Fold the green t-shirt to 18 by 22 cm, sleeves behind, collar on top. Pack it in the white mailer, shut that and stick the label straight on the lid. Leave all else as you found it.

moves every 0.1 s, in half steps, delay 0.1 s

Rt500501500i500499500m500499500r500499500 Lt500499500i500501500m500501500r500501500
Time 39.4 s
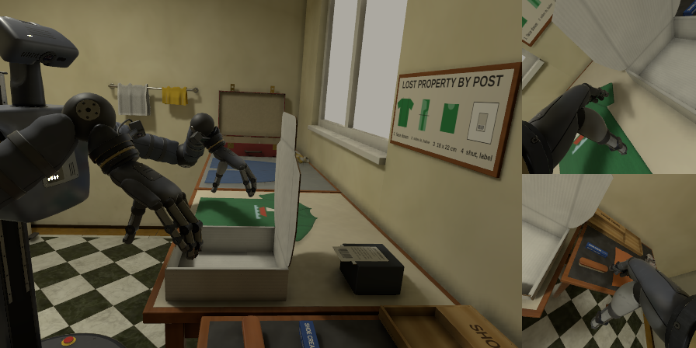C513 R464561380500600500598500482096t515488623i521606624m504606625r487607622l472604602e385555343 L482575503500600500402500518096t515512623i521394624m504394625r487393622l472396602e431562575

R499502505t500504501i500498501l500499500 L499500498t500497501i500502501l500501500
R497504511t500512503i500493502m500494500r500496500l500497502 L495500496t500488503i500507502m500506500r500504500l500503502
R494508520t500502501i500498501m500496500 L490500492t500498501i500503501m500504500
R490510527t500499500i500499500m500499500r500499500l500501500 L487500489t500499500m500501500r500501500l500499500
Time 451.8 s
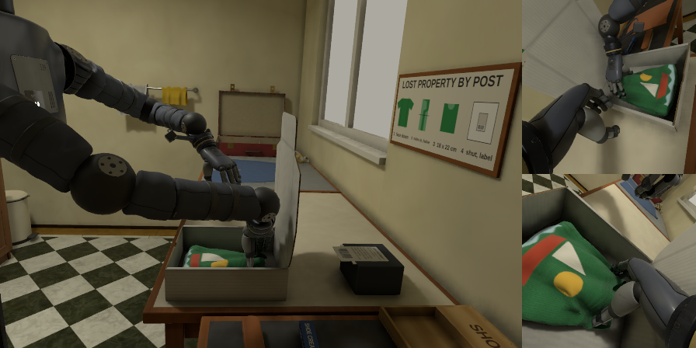C513 R499605447500600500493500600096t515490624i521603625m504604625r487603622l472602603e443537379 L474571482507600495421509561039t514480625i521426625m504426625r488426622l472424610e401520561

hold
Rt500507502i500499501m500499501r500497500l500498501
Rt500520504i500491503m500493501
Rt501532504i500483504m500488500r500495500l500498501
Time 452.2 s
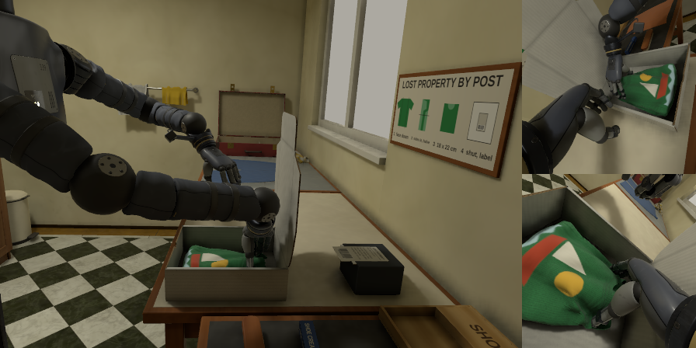C513 R499605447500600500493500600096t515492624i520605624m504605625r487603622l472600604e443537379 L474571482507600495421509561039t514480625i521426625m504426625r488426622l472424610e401520561

Rt500521503i500488503m500490500r500495500l500498501
Rt500508500i500494501m500495500r500497500
Rt500492499i500501500m500502500r500502500l500502499
R501510497t500480497i501507498m500507500r500507500l500506497
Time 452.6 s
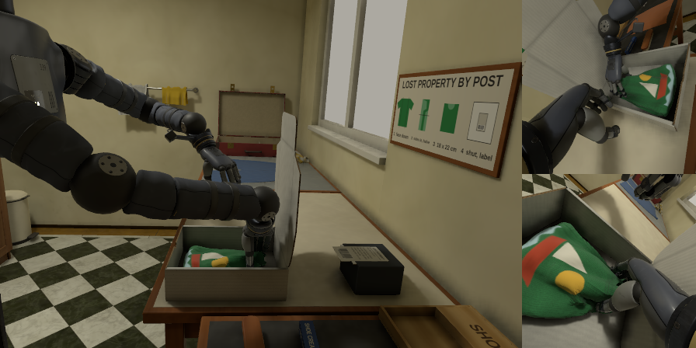C513 R499605447500600500493500600070t515511627i520597627m504597625r487599622l472597606e443537379 L474571482507600495421509561039t514480625i521426625m504426625r488426622l472424610e401520561

R501510497497500499500t500477496i501509498m500509500r500507500l499507496
Rt500481496i500508498m500509500r500505500
Rt500492498i500507498m500507500
Ri500504498m500506500
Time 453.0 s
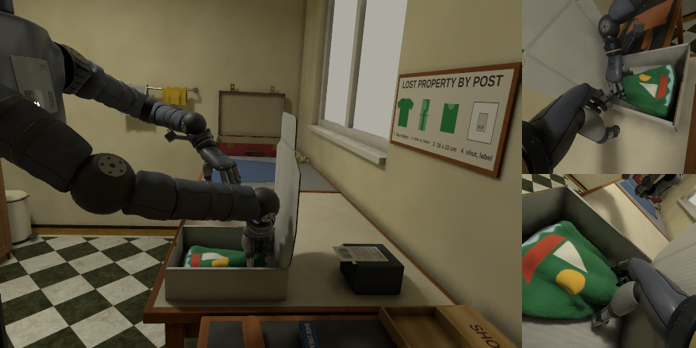C513 R499605447500600500493500600096t515489623i521605624m504605625r487606622l472601604e443537379 L474571482507600495421509561039t514480625i521426625m504426625r488426622l472424610e401520561

hold
Rt500499500i500504499m500506499r500502499l500504498
Rt500498499
Rt500497498i500501499m500507497r500503498l500505497
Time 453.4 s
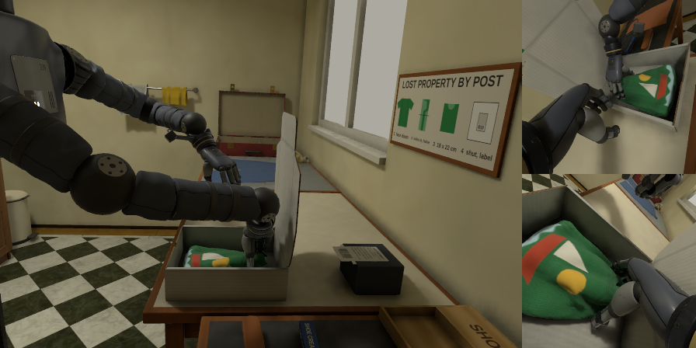C513 R499606447500600500493500600096t515487623i521610622m504609625r487608621l472603603e443537379 L474571482507600495421509561039t514480625i521426625m504426625r488426622l472424610e401520561

R498508501i500499500l500504497
hold
R498504501m500502500
Rm500501500l499502499
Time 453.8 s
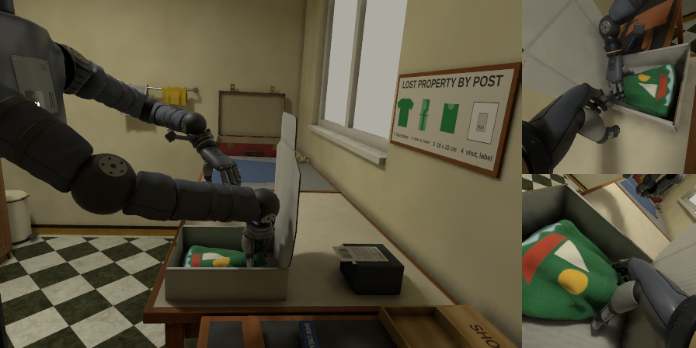C513 R499606447500600500493500600096t515485621i521610622m504613622r487610620l473605602e443537379 L474571482507600495421509561039t514480625i521426625m504426625r488426622l472424610e401520561

Rm500499500l499502499
Rm500499500l499502498
Rt500499500i500498501m500498501l500502499
hold
Rm500498501
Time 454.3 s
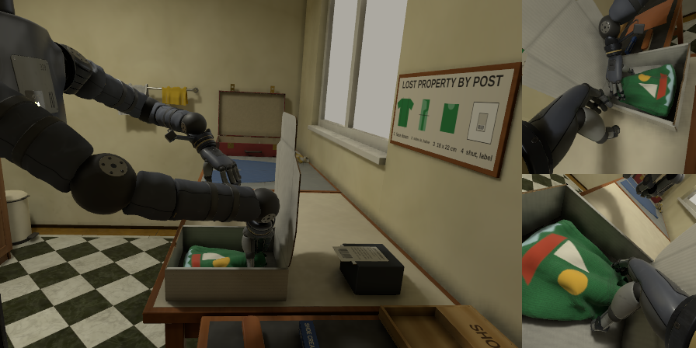C513 R499606447500600500493501600096t515484621i521610622m504613622r487610620l472606601e443537379 L474571482507600495421509561039t514480625i521426625m504426625r488426622l472424610e401520561

Rm500498501
Rm500497501
hold
Ri501499500m500497501
Rm500497501
R498506497498500501500i501500500m500497501
R498508497501500502500m500496501
R498510497505500501500
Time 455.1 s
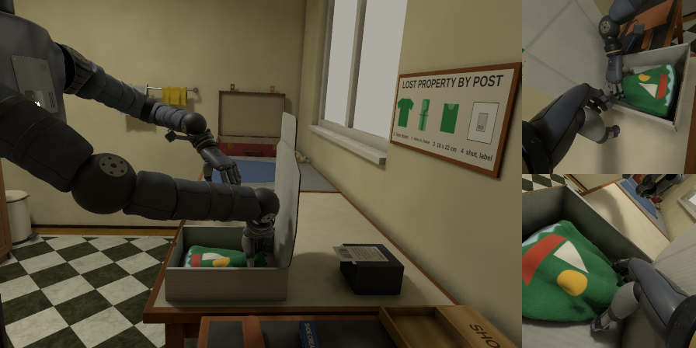C513 R499606447500600500493500600096t515484621i521609622m504611623r487610620l472607600e443537379 L474571482507600495421509561039t514480625i521426625m504426625r488426622l472424610e401520561

R498510497507500500500t500501501i500499501r500499501l500498501
R498510497508500502500l499500500
R499510498508500502500t500505502i500496502m500494502r500496502l499498502
R499510503510500501500t500512503i500494502m500496501r500494501l499498501
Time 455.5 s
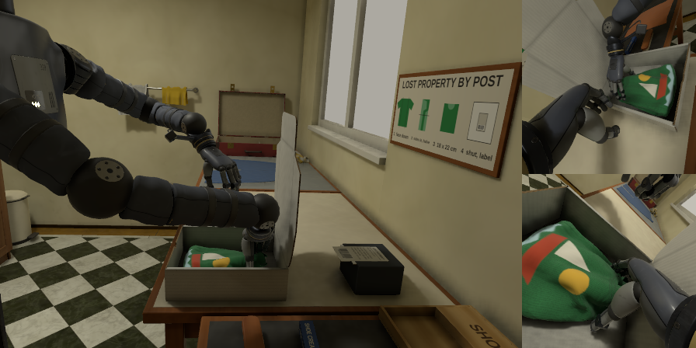C513 R499607447499600506493494600096t515484622i521609623m504610623r487609620l473604602e441539379 L474571482507600495421509561039t514480625i521426625m504426625r488426622l472424610e401520561

R499512505510500501500t501526506i500488504m500494502r500494501l500497502
R498512508t501540506i499483504m500491501
R496512512t501543506i499483503m500490501r500497500l500497501
R494512513503498501500t501539504m500494501
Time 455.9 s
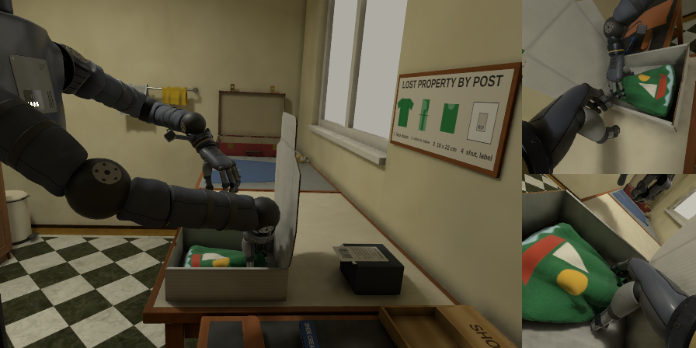C513 R499606448499599511494489599096t515487623i521597627m504602625r487603622l472602604e441539379 L474571482507600495421509561039t514480625i521426625m504426625r488426622l472424610e401520561

R496514512501498502500t501535501i500492500m500494500r500495500l500496502
R496512509497500502500t502529499i500496499r500495500
R497510507493500500500t502523498i500498499m500496500
R498508504490500499500t502512497i500499498m500497500r500497500l501497501
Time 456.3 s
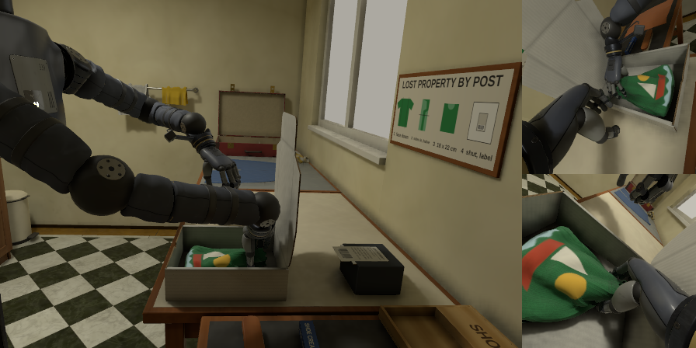C513 R499605450499600507493493599053t515519627i520581629m504593626r487598622l472598606e442538381 L474571482507600495421509561039t514480625i521426625m504426625r488426622l472424610e401520561

R497506499488500500500t501514493i501485494m500481498r500490500l501491503
R497506499488500500500t500504496i501489495m500484499r500482500l500484503
R499504498490500499500t500504498i501486497m500482499r500479500l500480502
R500500500493500500500t499497501i500495499m500492500r500480500l500480500
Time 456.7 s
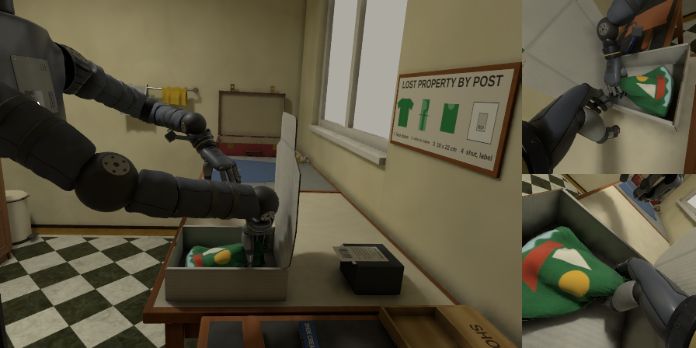C513 R498606451500600500493500600023t516536622i521570625m504578625r487586622l473587609e443537382 L474571482507600495421509561039t514480625i521426625m504426625r488426622l472424610e401520561

R499500498496500500500t499496502i500497500l500488500
Rt499495501r500492500l500493500
Rt500496501
hold
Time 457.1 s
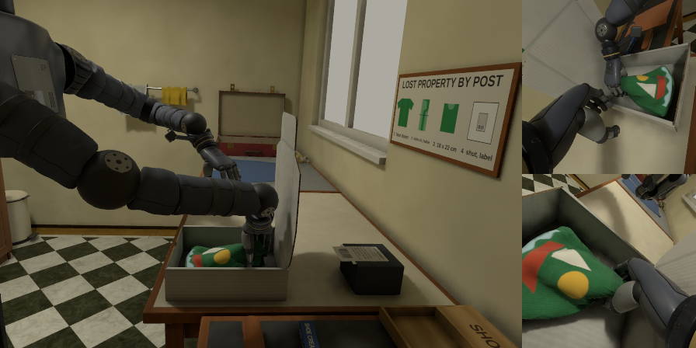C513 R498605451500600497493503600023t515531623i521568625m504570625r487566622l472568609e443536383 L474571482507600495421509561039t514480625i521426625m504426625r488426622l472424610e401520561

Rt500499500i500500501
Rt500499500r500499500l500499500
hold
hold
hold
hold
hold
hold
Rt500499500
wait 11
R502504499503500501500
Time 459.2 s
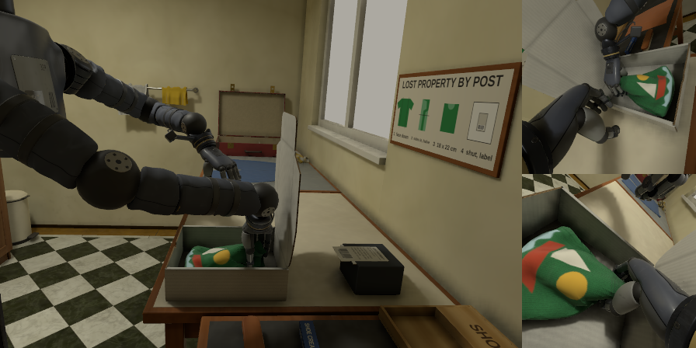C513 R498605450500600497493503600028t515526624i521568626m504570625r487564622l472566609e443536382 L474571482507600495421509561039t514480625i521426625m504426625r488426622l472424610e401520561

R502506499504500500500
R499506498506500499500
R501504497i500501500
Rm500500501
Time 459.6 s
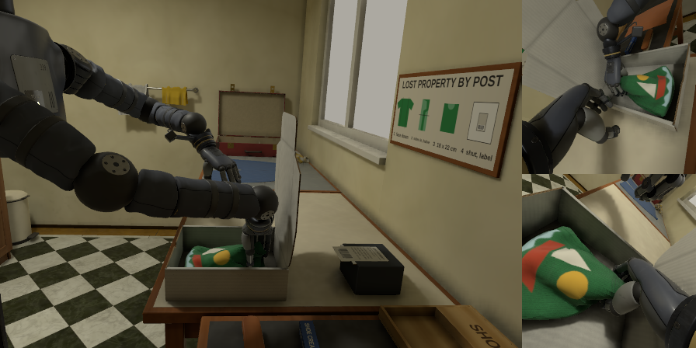C513 R499605450500600501493499600028t515526624i521568626m504570625r487564622l472566609e442537381 L474571482507600495421509561039t514480625i521426625m504426625r488426622l472424610e401520561

Rt500494502i500507501m500506502r500507501l499507501
R500502500t500479503i500520502m500519502r500520502l499518500
Rt500470500i500527500m500524500r500527501l498528497
Rt500475498i500527498m500520499r500528499l500522496
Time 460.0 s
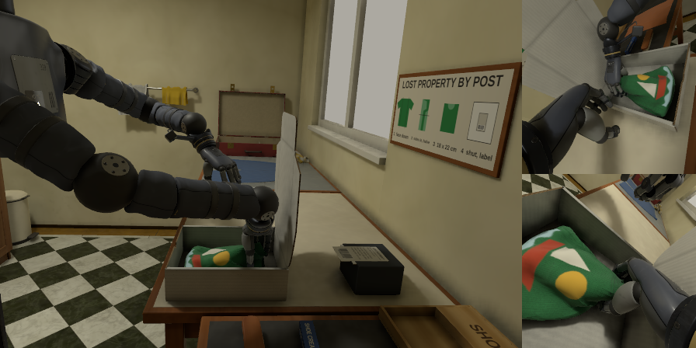C513 R499605450500600501493499600064t515507627i521585627m504587627r487583624l471585610e442537381 L474571482507600495421509561039t514480625i521426625m504426625r488426622l472424610e401520561

Ri500521496m500514498r500518498l502513496
Rt500495499i500508499m500507499r500509498l502506498
Ri500501501l501504498
Ri500497501l500503499
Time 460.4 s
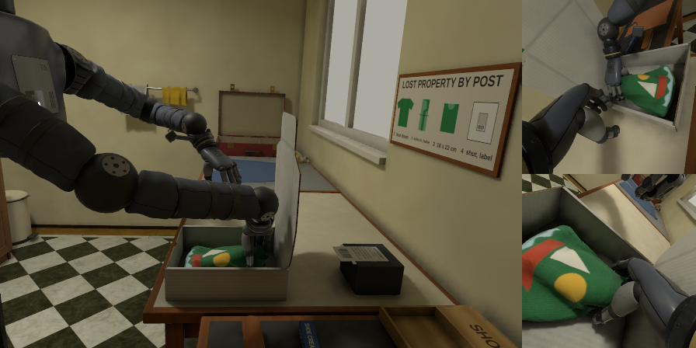C513 R499606450500600500493500600094t515493624i521604625m504600625r487601622l472599605e442537381 L474572482507600495421509561039t514480625i521426625m504426625r488426622l472424610e401520561

R500500500
R501504502
R500506500
R498506501
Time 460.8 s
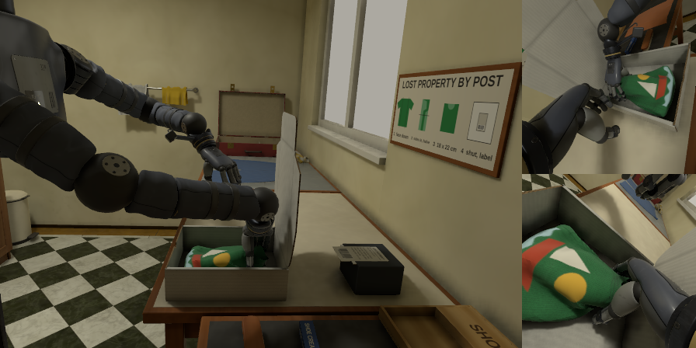C513 R499606450500600500493500600090t515493624i521597627m504600625r487601622l472600604e442537382 L474571482507600495421509561039t514480625i521426625m504426625r488426622l472424610e401520561

R500506500i500506498
R499506498i501507497
R499508498i501508497
R499506498i501508497
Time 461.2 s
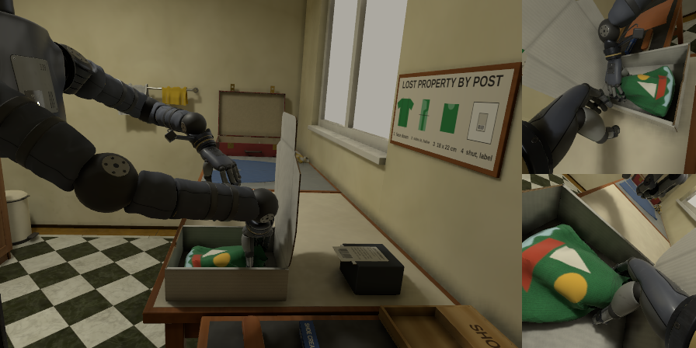C513 R499607450500600501493499600091t515493624i521598626m504600625r487601622l472601604e442538382 L474571482507600495421509561039t514480625i521426625m504426625r488426622l472424610e401520561

Ri500507497m500501501
Ri500502499
Ri500500499m501501501
hold
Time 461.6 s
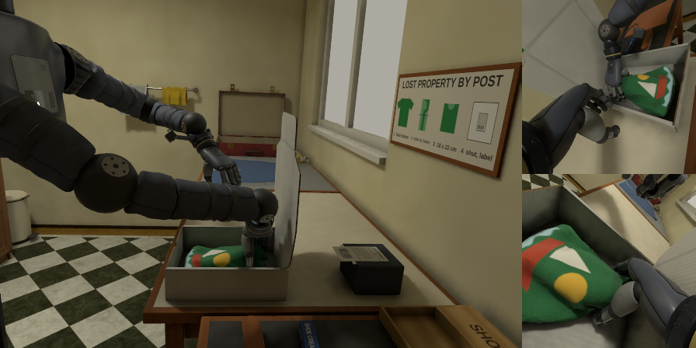C513 R499607450500600501493499600092t515493624i521600626m504600625r487601622l472601604e442538382 L474571482507600495421509561039t514480625i521426625m504426625r488426622l472424610e401520561

R500504500i500502499m501502500
Rt501500500
hold
Ri500505498
Ri500506497m500502500
Ri500506497
Ri500506496
Ri500504498
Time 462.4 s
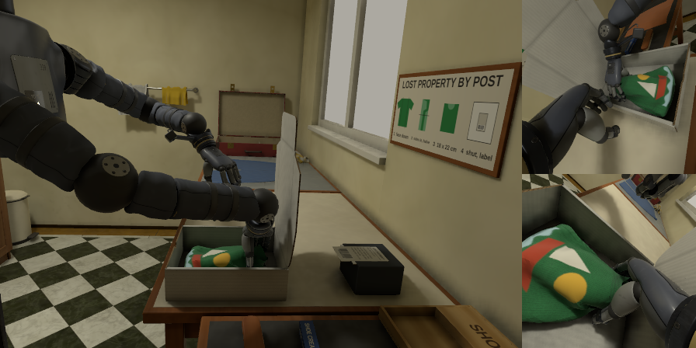C513 R499607450500600501493499600091t515493624i521598626m504601625r487601622l472601604e442538382 L474571482507600495421509561039t514480625i521426625m504426625r488426622l472424610e401520561

R500500500500500500500i500500499
R500496500i500499501m499502500
R499490498498500501500m499500500
R499478498m500499500
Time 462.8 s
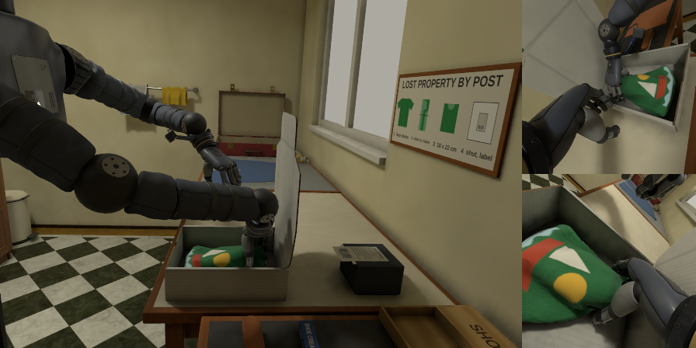C513 R499606451500600501493499600094t515493624i521601625m504602625r487601622l472601604e442538382 L474572482507600495421509561039t514480625i521426625m504426625r488426622l472424610e401520561

R497468499498498501500t499500500
R497462499
R497462499498500501500
R492462498497500499500
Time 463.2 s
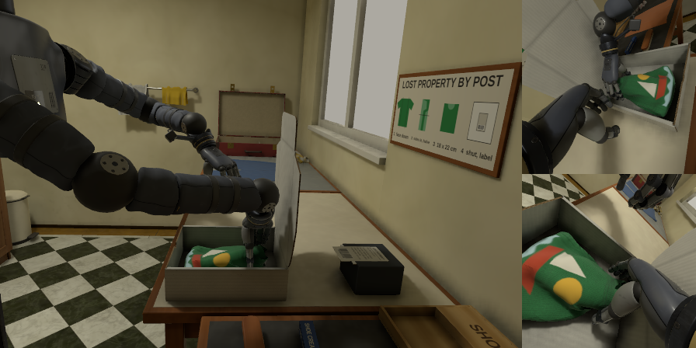C513 R498600450500600500492500600093t515493624i521601625m504601625r487601622l472601604e443536379 L474571482507600495421509561039t514480625i521426625m504426625r488426622l472424610e401520561

R482466497497498499500
R471470494498496501500
R461474493498496501500
R456484494498496501500
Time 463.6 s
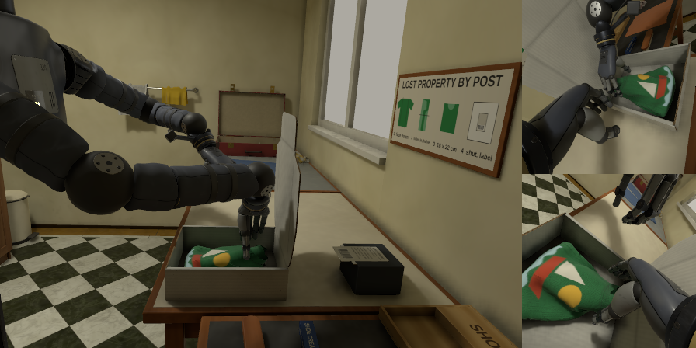C513 R495593450500600498491502600093t515493624i521601625m504601625r487601622l472601604e444535373 L474572482507600495421509561039t514480625i521426625m504426625r488426622l472424610e401520561

R456494494498496501500
R456506494498494501500
R454514493497494499500e489508474
R462520495
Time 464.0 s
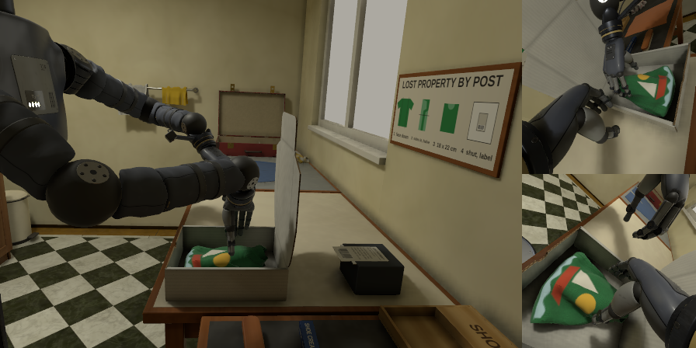C513 R485591448500600497487503599093t515493624i521601625m504601625r487601622l472601604e441538366 L474571482507600495421509561039t514480625i521426625m504426625r488426622l472424610e401520561

R474524495498498501500
R485528498
R495530499
R498526501
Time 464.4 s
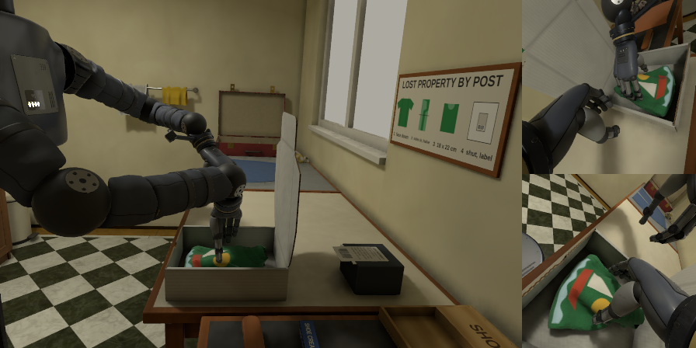C513 R479597447500600495485505599093t515493624i521601625m504601625r487601622l472601604e438540364 L474571482507600495421509561039t514480625i521426625m504426625r488426622l472424610e401520561

R498520501
R500512500
hold
hold
